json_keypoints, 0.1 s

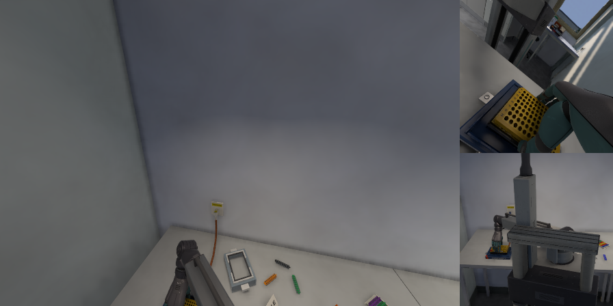R 290 546 61, 1 -2 -100, -97 -23 0, 82, tips 15 1 122, 20 98 121, 4 97 123, -12 97 120, -28 93 102. Base. Camera 37 214 877, 85 41 -34, 43 -90 0
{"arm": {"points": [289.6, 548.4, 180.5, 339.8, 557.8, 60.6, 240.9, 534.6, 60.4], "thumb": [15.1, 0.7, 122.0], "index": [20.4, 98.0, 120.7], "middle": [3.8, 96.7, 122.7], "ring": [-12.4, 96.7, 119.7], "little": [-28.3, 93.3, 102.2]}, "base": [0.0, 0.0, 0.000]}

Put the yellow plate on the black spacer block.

{"arm": {"points": [290.0, 548.3, 180.5, 332.9, 555.9, 60.6, 248.5, 536.1, 60.4], "thumb": [14.6, 11.7, 122.0], "index": [20.4, 95.5, 121.3], "middle": [4.3, 91.2, 122.7], "ring": [-12.5, 94.2, 120.2], "little": [-27.8, 92.8, 103.2]}}
